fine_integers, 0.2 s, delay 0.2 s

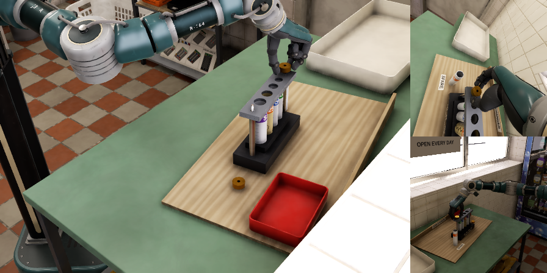R 689 -244 179, -1 -1 -100, 84 54 -2, 28, tips 17 25 124, 23 68 125, 7 68 125, -10 41 58, -22 40 53. Base. Camera 530 -1219 748, -3 79 -61, 100 -1 -5
68905,-24382,17918,-14986,-27502,208,2819,1672,2519,12443,2346,6830,12471,656,6845,12496,-960,4082,5849,-2174,4039,5310,0,0,0

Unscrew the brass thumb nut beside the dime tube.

68970,-24303,17953,-24666,-19425,287,3272,1537,2298,12443,2347,7080,12571,655,7030,12500,-954,4036,6414,-2158,3944,5868,0,3,3
